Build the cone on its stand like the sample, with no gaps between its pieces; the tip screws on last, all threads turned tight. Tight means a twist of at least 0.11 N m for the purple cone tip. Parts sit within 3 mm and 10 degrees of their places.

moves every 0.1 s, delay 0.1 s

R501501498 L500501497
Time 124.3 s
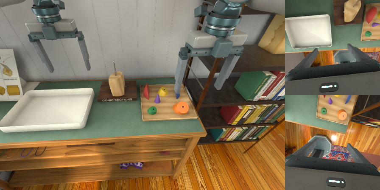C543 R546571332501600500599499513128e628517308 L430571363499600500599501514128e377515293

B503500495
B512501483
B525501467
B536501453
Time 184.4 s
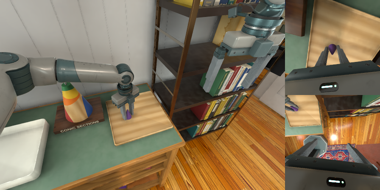C543 R571571335501600500599499513128e645527293 L482643362500600500571500570034e410549320

L499500499500500500497
hold
L500500499501500500497
L500500498
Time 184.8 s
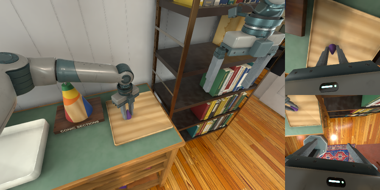C543 R571571335501600500599499513128e645527293 L482643363500600500572500570033e410549320

hold
L499500498500500500497
hold
hold
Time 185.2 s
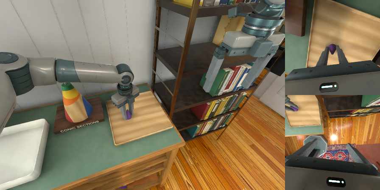C543 R571571335501600500599499513128e645527293 L482643362500600500572500570033e410549320

hold
L500495498
L499488498500499500500
L495474499500495500500
L489461499500490500500e498486498
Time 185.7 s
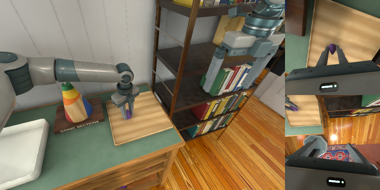C543 R571571335501600500599499513128e645527293 L482642362500600500571500570033e410549320

L480449500500481500500e492478495
L472443500500474500500e485475491
L464441501500469500500e480475488
L458443500500468500500e478477486
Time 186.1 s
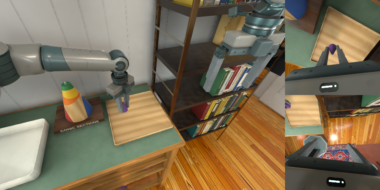C543 R571571335501600500599499513128e644527293 L476626363500600500557500582033e404538317

L454446501499468500500e478479485
L451449501499468500500e478481484
L449452502499467500500
L446454502500467500500
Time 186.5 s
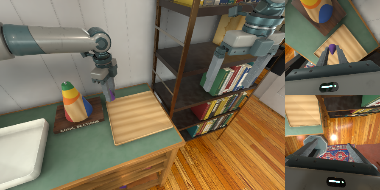C543 R571571335501600500599499513128e645527293 L462607364500600500523500597033e393527309

L444457502500467500500
L442459502500468500500
L441462502500468500500
L439465502500468500500e488493488
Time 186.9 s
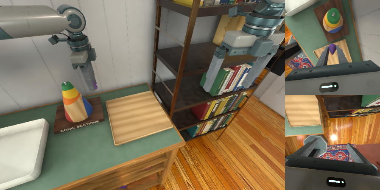C543 R571571335501600500599499513128e645527293 L444592365501600500485500599033e382520300

L438472502500468501500
L440480502500471501500
L454494501500479501500
L471505500500487500500
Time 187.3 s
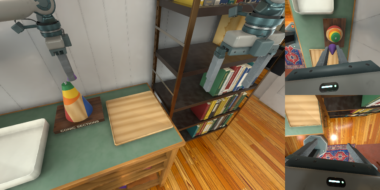C543 R571571335501600500599499513128e645527294 L423582367500600500450500586033e374516291

L486509499
L495507499
hold
hold
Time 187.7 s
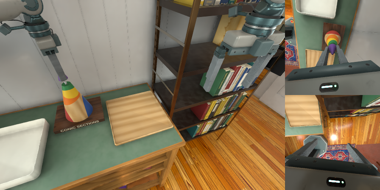C543 R571571335501600500599499513128e645527293 L415583367501600500440500580033e371517288

hold
L501503498
L501506498
L501510498
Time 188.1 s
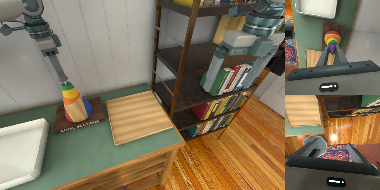C543 R571571335501600500599499513128e645527294 L415584367500600500440500580033e371517288

L500511498
L500511498
L500509498500503500500
L500507498500521500500e513512519
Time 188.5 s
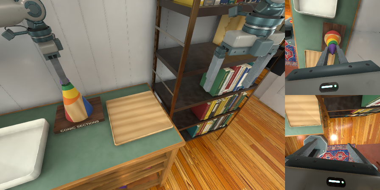C543 R571571335501600500599499513128e645527294 L416587367500600500440500580033e370519289

L500506498500542500500e513514519
L500504498500558500500e512516519
L500502498500564500500e512518520
L500500498499566500500
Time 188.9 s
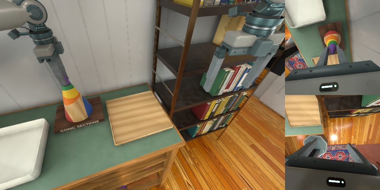C543 R571571335501600500599499513128e645527293 L416589367500600500483500599033e370521289

L500500498499567500500
L500500498500566500500e513516519
L500500498500566500500
L500501498500566500500
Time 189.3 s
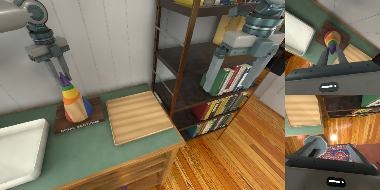C543 R571571335501600500599499513128e645527293 L416589367500600499557501582033e369525290

L500501498499566500500e513515518
L501501498499566500500
L501501498500566500497
L501501498500567500500e513513517
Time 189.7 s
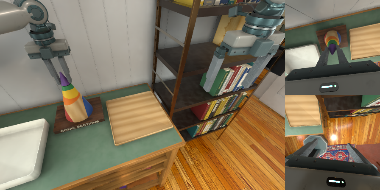C543 R571571335501600500599499513128e645527293 L416589367499600499598501519032e369527291

L501501498500567499500
L501501498499567500500
L501501498499566500500e513513516
L501501498500566500500
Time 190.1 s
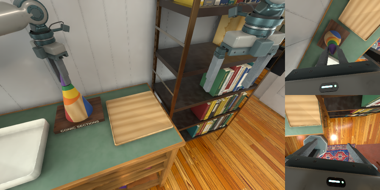C543 R571571335501600500599499513128e645527294 L416589367499600500583501444032e368530292

L501501498500566499500
L501501498500567499500e512512515
L501501498500567499500
L501501498500566500500
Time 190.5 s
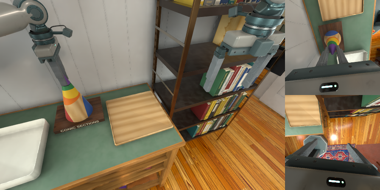C543 R571571335501600500599499513128e645527293 L416589367499600500520500402032e368532292

L501501498500566500500e513512516
L501501498500566500500
L501501498499567500500
L501501498499567499500e513511515
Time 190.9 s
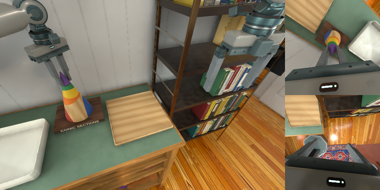C543 R571571335501600500599499513128e645527294 L416589367499600501446500416032e368533292

L501501498499566499500
L501501498500566499500
L501501498500566500500e513511515
L501501498500567500500
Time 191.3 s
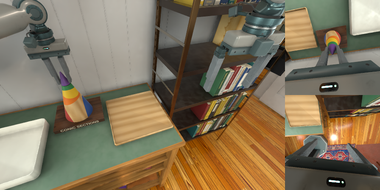C543 R571571335501600500599499513128e645527294 L416589367500600500403500477032e368535293

L501501498500563500500
L501501498500545499500
L500501498500524499500
hold
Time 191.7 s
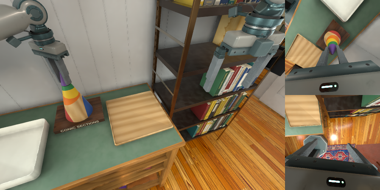C543 R571571335501600500599499513128e645527293 L416589367500600500409500542032e368537293

hold
hold
hold
L501501498500499500513
L501501498500495500500e514503514
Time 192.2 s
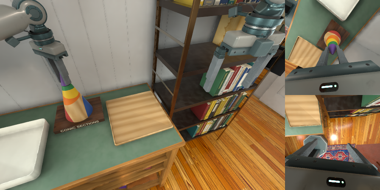C543 R571571335501600500599499513128e645527294 L415589367500600500411500545037e367537293

L501500498500477500500e514500513
L500499498500457500500
L500500498500441500500
L500500498500436500500e514502514
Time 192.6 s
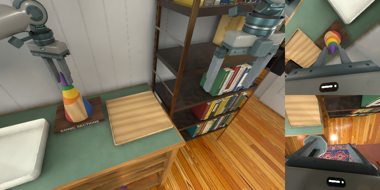C543 R571571335501600500599499513128e645527294 L416589367500600500401500516045e368536293

L500501499500434500500
L500500499500434500500e514499513
L500500498500434499500
L501500498500434499500
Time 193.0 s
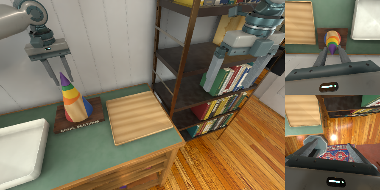C543 R571571335501600500599499513128e645527294 L416590367500600500418500443045e368535293

L501500498500434500500e514500513
L500500498500433500500
L500500498500433500500
L500500498500434500500e514502514
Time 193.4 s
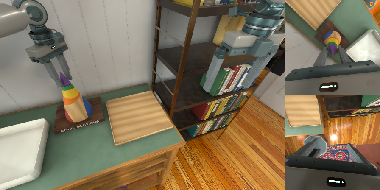C543 R571571335501600500599499513128e645527293 L416589367500600500481500402045e368533292

L500501498500434500500
L500500499500434500500e515498514
L501500499500434500500
L501500498500434500500
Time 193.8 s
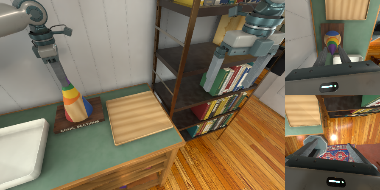C543 R571571335501600500599499513128e645527293 L416589367500600500555500417045e368532291

L500501498500434499500e515500515
L500500498500433499500
L500500499500433499500
L500500498500434500500e515499514
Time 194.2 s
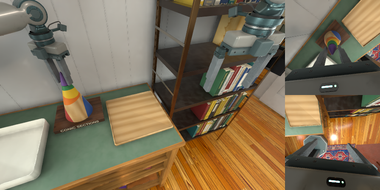C543 R571571335501600500599499513128e645527293 L416589367500600500598500479045e368529291

L500501498499434500500
L500500498500434500500
L501500498500434500500e515500514
L501500498500434500500
